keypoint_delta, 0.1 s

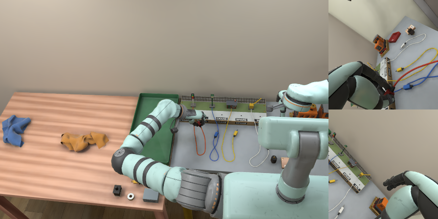R 316 909 718, 0 100 0, 11 0 99, 81, tips 13 -10 103, 18 89 104, 3 90 105. L 33 1121 840, 19 97 14, -96 21 -16, 7, tips 13 -29 104, 17 -49 105, 3 -48 105. Camera 1236, -8 77 64, 99 11 0

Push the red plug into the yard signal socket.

R500500500 L491498499526495503511494506t502483493i500510496m501506497
